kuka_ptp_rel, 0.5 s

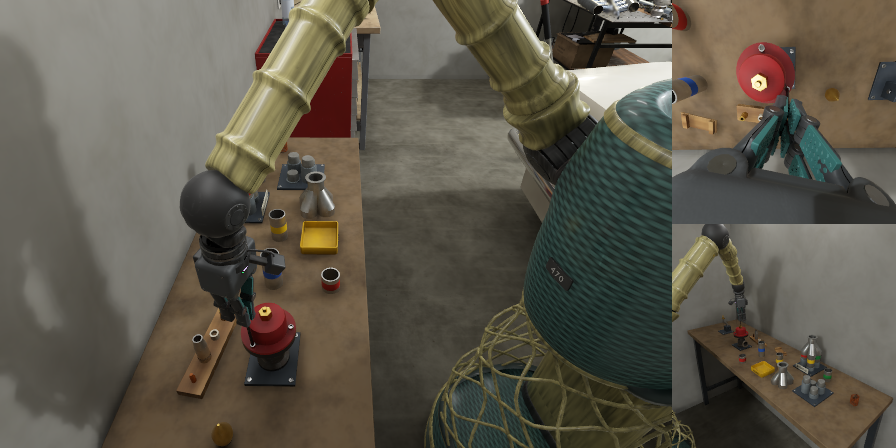R joints 140 7 27 98 -33 -50 71, 763 -60 201, 4 -3 -100, 54 84 0, 4. Torso joints 588. Camera 688 374 735, -17 -75 -64, -98 22 0

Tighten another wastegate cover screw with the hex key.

PTP_REL {A1 -4.20, A2 6.71, A3 8.35, A4 -0.19, A5 -10.45, A6 -3.77, A7 -30.92}
GRIP(0.0)
SET_torso({t1 -1.1})
